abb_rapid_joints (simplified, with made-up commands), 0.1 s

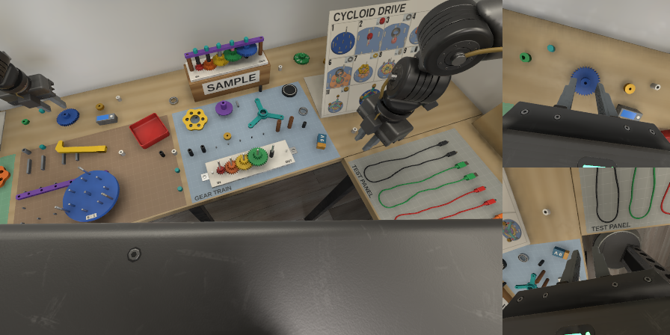R joints 107 43 -126 126 -63 -3 -125, 420 -300 121, 0 0 -100, -92 -40 0, 24. L joints 89 55 -118 57 -51 8 116, 596 619 63, 24 8 -97, 30 -95 0, 36. Torso joints 778. Base. Camera 111 0 631, 42 0 -91, -1 -100 0
T_ROB_R: MoveAbsJ [107.1,42.9,-125.8,125.8,-63.3,-3.4,-125.5], v10, fine, tool0;
T_ROB_R: g_MoveTo 23.5;
T_ROB_L: MoveAbsJ [89.1,54.6,-118.1,57.2,-51.4,8.5,116.4], v10, fine, tool0;
T_ROB_L: g_MoveTo 35.7;
Set_torso [777.9];
Set_base [0.0,0.0,0.0];

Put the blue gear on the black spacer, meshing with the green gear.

T_ROB_R: MoveAbsJ [107.1,42.9,-125.8,125.8,-63.3,-3.4,-125.6], v10, fine, tool0;
T_ROB_L: MoveAbsJ [87.1,53.9,-117.7,55.8,-50.1,8.7,116.3], v100, fine, tool0;
